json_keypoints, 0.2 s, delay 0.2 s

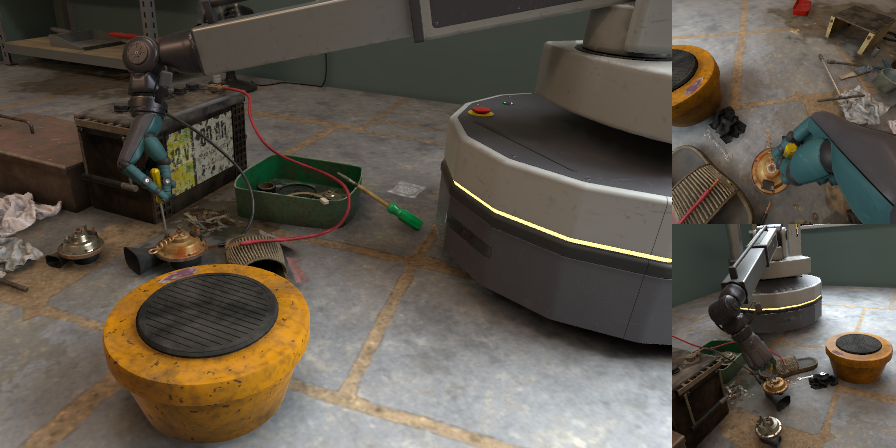R 766 -224 138, -47 33 -82, 88 28 -39, 0, tips 18 51 120, 26 56 122, 4 30 111, -8 29 64, -17 31 57. Camera 793 685 517, -31 -84 -45, -94 34 3
{"arm": {"points": [822.5, -263.8, 235.5, 757.1, -226.4, 141.5, 774.7, -220.9, 133.6], "thumb": [17.9, 50.6, 119.6], "index": [26.1, 56.3, 121.6], "middle": [3.8, 29.9, 110.7], "ring": [-7.6, 29.0, 63.7], "little": [-17.1, 31.1, 56.7]}}

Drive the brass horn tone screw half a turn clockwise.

{"arm": {"points": [820.8, -267.6, 224.5, 756.4, -224.9, 132.1, 774.1, -220.5, 124.0], "thumb": [20.1, 76.5, 102.6], "index": [18.9, 35.1, 112.2], "middle": [4.4, 35.7, 114.3], "ring": [-8.0, 29.3, 63.1], "little": [-16.2, 31.3, 57.3]}}
